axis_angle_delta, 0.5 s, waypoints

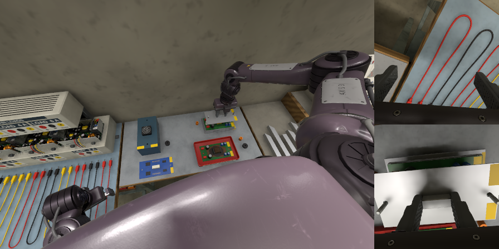R 470 -394 106, 0 -1 -100, -25 -97 1, 39. L 278 289 132, 10 15 -98, -18 97 13, 110. Base. Camera 117 -29 746, 49 -21 -85, -39 -92 0

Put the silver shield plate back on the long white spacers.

right position: 0.0 0.0 -3.3; gripper: 3.1
left position: 0.0 0.0 0.0; rotation: -0.49 0.87 -0.02 0.1
base: 0.0 0.0 0.0
